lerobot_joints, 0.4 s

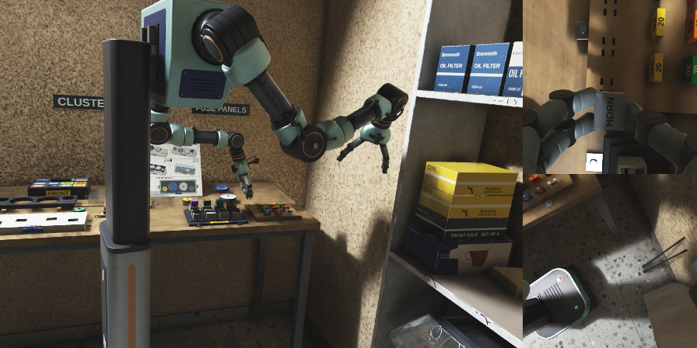R joints 38 -1 80 26 -110 43, 608 -131 319, 9 42 -90, 85 -50 -15, 126, tips 0 -75 146, 12 74 147, -12 74 147. L joints -7 26 94 28 -67 81, 458 368 85, 34 -5 -94, -17 -99 -1, 17, tips 0 17 144, 12 -17 146, -12 -16 146. Torso joints 945. Base. Camera -286 -1057 561, 48 85 -24, 88 -47 7
{"right_j1.pos": 37.8, "right_j2.pos": -0.9, "right_j3.pos": 80.2, "right_j4.pos": 26.0, "right_j5.pos": -109.8, "right_j6.pos": 43.4, "right_grip.pos": 100, "right_thumb_x.pos": 0.0, "right_thumb_y.pos": -74.9, "right_thumb_z.pos": 145.6, "right_index_x.pos": 11.5, "right_index_y.pos": 73.6, "right_index_z.pos": 146.7, "right_middle_x.pos": -11.5, "right_middle_y.pos": 73.6, "right_middle_z.pos": 146.7, "left_j1.pos": -7.3, "left_j2.pos": 25.6, "left_j3.pos": 94.2, "left_j4.pos": 27.8, "left_j5.pos": -66.6, "left_j6.pos": 81.3, "left_grip.pos": 13, "left_thumb_x.pos": 0.0, "left_thumb_y.pos": 17.5, "left_thumb_z.pos": 143.9, "left_index_x.pos": 11.5, "left_index_y.pos": -16.6, "left_index_z.pos": 146.0, "left_middle_x.pos": -11.5, "left_middle_y.pos": -16.3, "left_middle_z.pos": 146.3, "t1.pos": 945.0, "forward.pos": 0.0, "left.pos": 0.0, "turn_left.pos": 0.0}

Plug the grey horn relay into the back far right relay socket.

{"right_j1.pos": 38.0, "right_j2.pos": -1.0, "right_j3.pos": 79.9, "right_j4.pos": 25.9, "right_j5.pos": -109.7, "right_j6.pos": 43.3, "right_grip.pos": 100, "right_thumb_x.pos": 0.0, "right_thumb_y.pos": -74.9, "right_thumb_z.pos": 145.6, "right_index_x.pos": 11.5, "right_index_y.pos": 73.6, "right_index_z.pos": 146.8, "right_middle_x.pos": -11.5, "right_middle_y.pos": 73.6, "right_middle_z.pos": 146.8, "left_j1.pos": -21.5, "left_j2.pos": 28.5, "left_j3.pos": 106.2, "left_j4.pos": 25.6, "left_j5.pos": -62.9, "left_j6.pos": 87.4, "left_grip.pos": 2, "left_thumb_x.pos": 0.0, "left_thumb_y.pos": -21.7, "left_thumb_z.pos": 117.3, "left_index_x.pos": 11.5, "left_index_y.pos": 15.4, "left_index_z.pos": 129.0, "left_middle_x.pos": -11.5, "left_middle_y.pos": 16.3, "left_middle_z.pos": 128.4, "t1.pos": 945.0, "forward.pos": 0.0, "left.pos": 0.0, "turn_left.pos": 0.0}
